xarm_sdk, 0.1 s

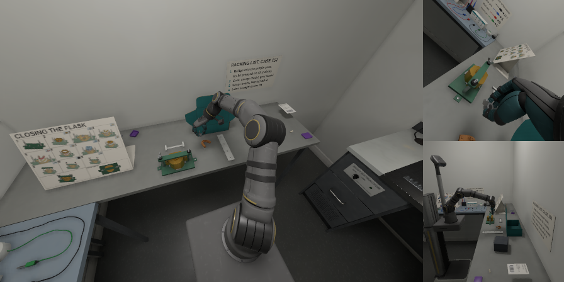R 543 19 163, 0 0 -100, 17 98 0, 9, tips 13 28 104, 18 51 105, 4 49 105. Base. Camera 14 133 705, 63 -21 -74, -32 -95 0
arm.set_servo_cartesian([542.6, 19.5, 163.1, -179.8, 0.3, 170.1])
arm.set_gripper_position(98)
arm.move_thumb(13.0, 28.1, 104.0)
arm.move_index(17.6, 50.7, 105.4)
arm.move_middle(3.5, 49.3, 104.7)
base.move(0.0, 0.0, 0.0)

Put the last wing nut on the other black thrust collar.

arm.set_servo_cartesian([520.5, 64.5, 164.0, -180.0, -0.2, 192.1])
arm.set_gripper_position(0)
arm.move_thumb(15.3, 44.3, 98.0)
arm.move_index(16.8, 38.7, 101.1)
arm.move_middle(4.1, 43.5, 102.6)
